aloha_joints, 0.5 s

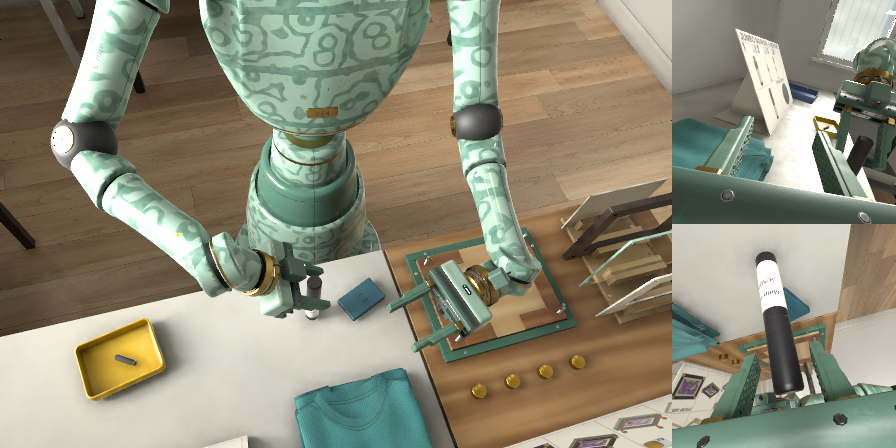R joints 51 32 -61 87 -110 73 103, 470 -48 124, -5 71 -71, -100 -5 1, 50. L joints 30 8 -8 65 123 -78 112, 569 75 172, 34 -94 0, -94 -34 1, 60. Torso joints 376. Base. Camera 817 -126 945, -49 13 -86, 15 99 7
[0.528, 0.144, -0.136, 1.131, 2.151, -1.369, 1.950, 0.54, 0.887, 0.554, -1.063, 1.517, -1.916, 1.266, 1.795, 0.46, 0.376, 0.000, 0.000, 0.000]

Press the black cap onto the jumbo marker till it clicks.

[0.527, 0.144, -0.136, 1.131, 2.150, -1.369, 1.950, 0.55, 0.898, 0.583, -1.054, 1.542, -1.902, 1.286, 1.793, 0.64, 0.376, 0.000, 0.000, 0.000]
